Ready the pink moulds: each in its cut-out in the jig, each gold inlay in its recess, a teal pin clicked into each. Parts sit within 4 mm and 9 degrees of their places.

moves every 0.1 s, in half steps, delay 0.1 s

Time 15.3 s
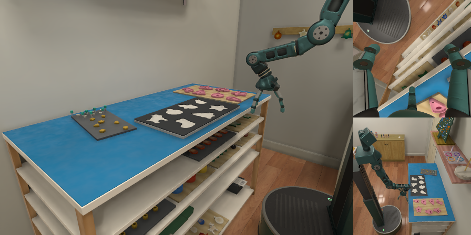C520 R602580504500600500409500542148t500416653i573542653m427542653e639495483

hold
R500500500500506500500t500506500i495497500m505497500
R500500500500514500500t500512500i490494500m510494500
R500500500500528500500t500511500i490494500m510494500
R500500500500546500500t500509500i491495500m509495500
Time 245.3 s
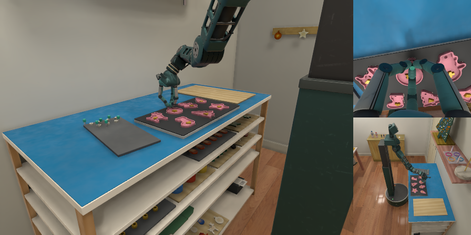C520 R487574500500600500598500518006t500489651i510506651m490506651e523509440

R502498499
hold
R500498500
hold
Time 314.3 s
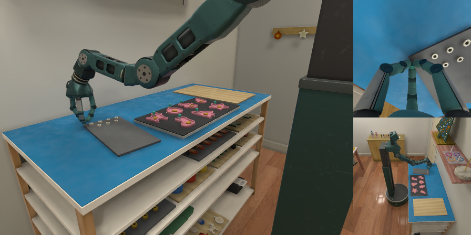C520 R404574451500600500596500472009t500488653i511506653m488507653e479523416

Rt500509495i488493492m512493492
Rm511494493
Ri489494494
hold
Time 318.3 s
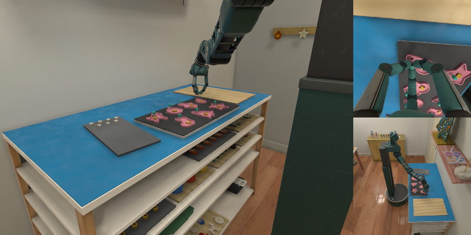C520 R525568542500600500543500410007t500489652i510506652m489506652e535511460

hold
hold
R500500500
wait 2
R500506500t500512494i484491490m515491491
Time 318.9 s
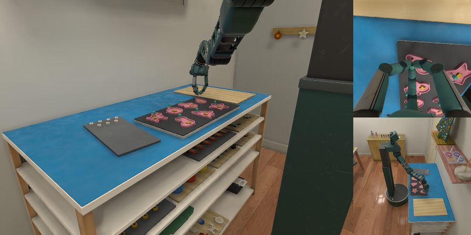C520 R525568542500600500542500409007t500489652i510506652m489506652e535512460

R500514500t500514493i482489488m518489489
R500518500t500514492m518489488
R499516498m518489488
R500512500m518489488
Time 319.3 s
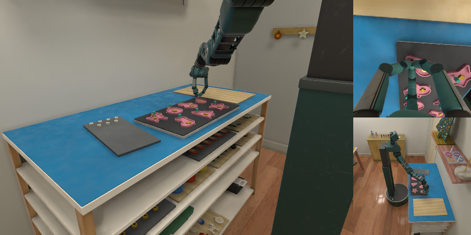C520 R525572542500600500542500409006t500489652i509505652m489506652e535512460

R500508500
R500504500
R500504500
R500508500
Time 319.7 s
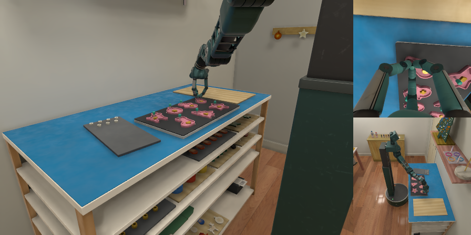C520 R525573542500600500542500409006t500490652i509505652m489506652e535511460

R502510499
R500512497
R500516497
R499518498
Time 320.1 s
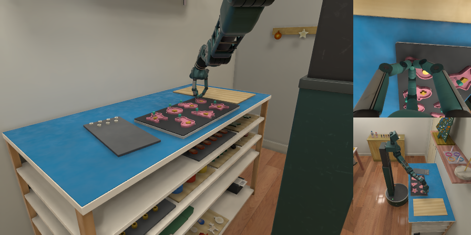C520 R525573542500600500542500409006t500490651i509505652m489506652e535511460

R500520497
R500520497
hold
R500512497
R500504497
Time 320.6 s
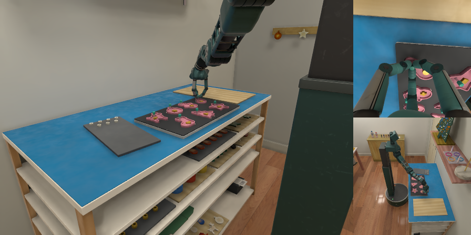C520 R525574542500600501542501409006t500490651i509505652m489506652e535511460

R500502500
R500500500
hold
hold
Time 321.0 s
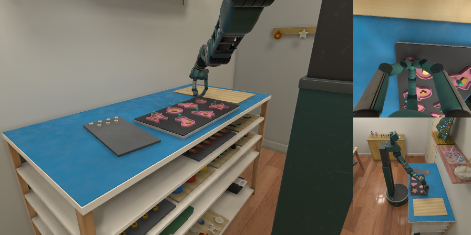C520 R525573542500600500542500409006t500489651i509505652m489506652e535511460

hold
R500502497t500510495i486492492m514492492
Rt500503499i495497498m505497498
R500504500t500499500i501500500m499500500
R500504500m499501500
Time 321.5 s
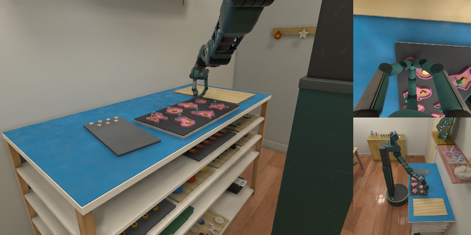C520 R525573542500600500542500409008t500488652i510506653m489507652e535511460

Rt500498499i501501499m499501499
Rt500498499i502501499m498501499
Rt500496500i503502500m497502500
Rt500497500i503502500
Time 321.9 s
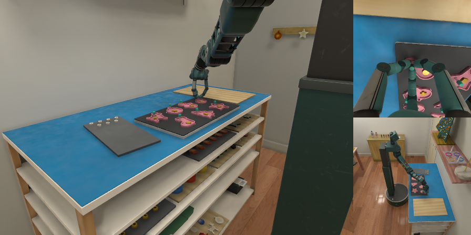C520 R525574542500600500542500409013t500485651i512507652m486508651e535511460

Ri503502501
R500498500t500499500
R500498500t500499501
Ri501501500
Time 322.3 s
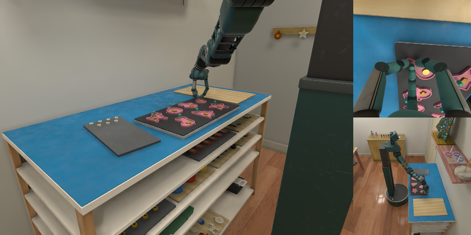C520 R525574542500600500542500409018t500483652i515509653m485509652e535511460

R500498500t500496501i504502500m497502501
R500490500
R499478498
R495466494500498500500
R485456484500494500500
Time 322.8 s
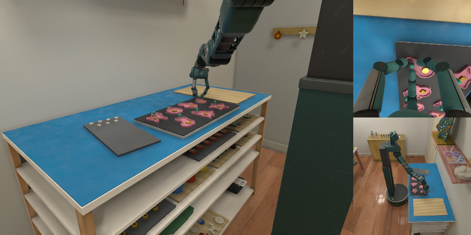C520 R525571541500600500542500409025t500479653i518511653m482510653e535513459

R467458464500488500500
R450466442500484500500
R433482420500478500500
R424494402498472501500
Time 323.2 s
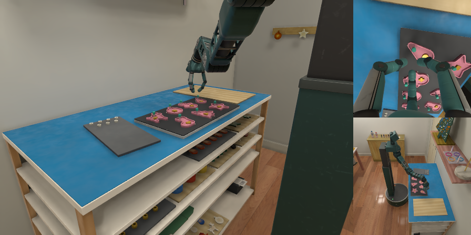C520 R517562532500600501551501414026t500479653i519511653m482510653e531524451

R421500392497470500500
R425500386497470500500
R428500384497468500500
R434502382498468501500
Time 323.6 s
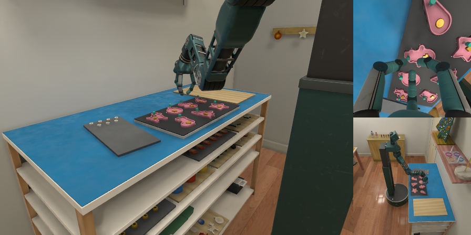C520 R500562509500600501568500427026t500479653i519511653m482510653e525537437

R438502381498468501500
R443500380497468500500
R449500378497468500500
R454502379497470500500
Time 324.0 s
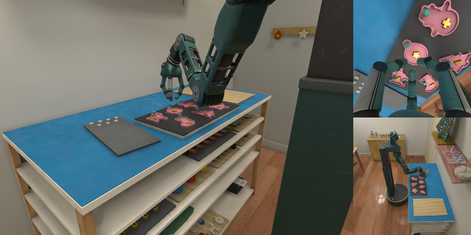C520 R487562483500600501584500445026t500479653i519511653m482510653e522545423

R458502381497470500500
R463500380497468500500
R468500380498468501500
R474502381498468501500
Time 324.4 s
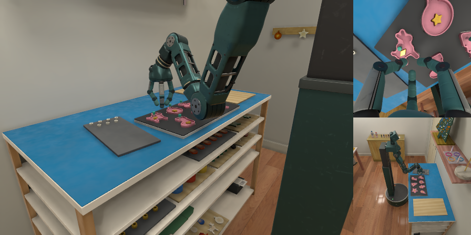C520 R479562457500600501594500466026t500479653i519511653m482510653e521550409

R477502382497468500500
R482500385497470500500
R486500387497470500500
R490502389498470501500
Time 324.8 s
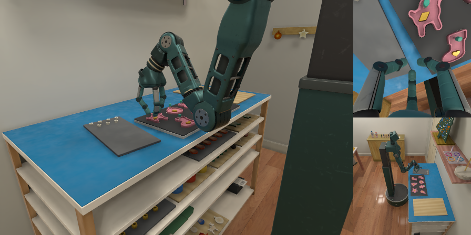C520 R474562432500600501599500488026t500479653i519511653m482510653e524553398

R494504394498470501500
R496506400497470500500
R499516417497474500500
R501530436497480500500
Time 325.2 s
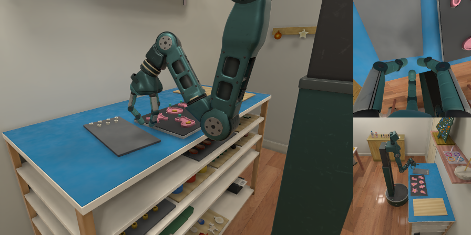C520 R473563410500600501599500511026t500479653i519511653m482510653e529555390

R501542462498488501500
R500546480498494501500
R501536492
R500524497
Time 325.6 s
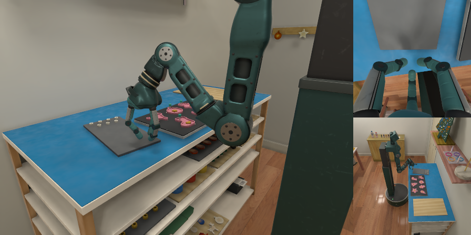C520 R474571402500600500598500519026t500479653i519511653m482510653e538556385

hold
hold
hold
R498500501
R498502501
